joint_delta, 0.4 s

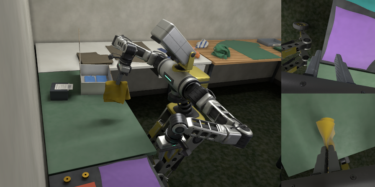R joints 109 35 -80 118 -81 101 93, 379 -106 253, 25 -4 -97, -16 -99 -1, 4. L joints 134 94 -120 109 -78 101 -72, 330 423 164, 0 -17 -98, 100 0 0, 31. Torso joints 356. Base. Camera 790 1038 895, -38 -78 -50, -92 38 11

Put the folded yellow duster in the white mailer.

R496614516527498520417496 L500500500501499499500500 B500500500
